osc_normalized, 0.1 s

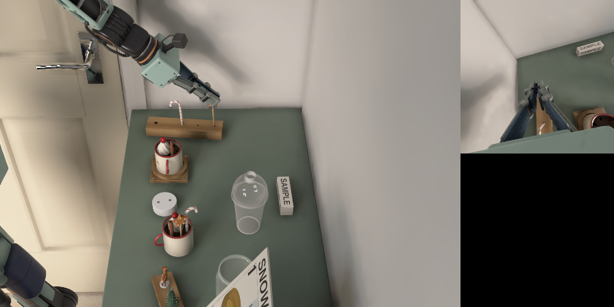R 492 412 978, 69 14 -71, 16 -99 -4, 5. Camera 632 -671 1842, -6 72 -69, 100 9 1

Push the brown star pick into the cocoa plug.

[-0.008, -0.007, 0.035, 0.001, 0.000, 0.084, 1.00]
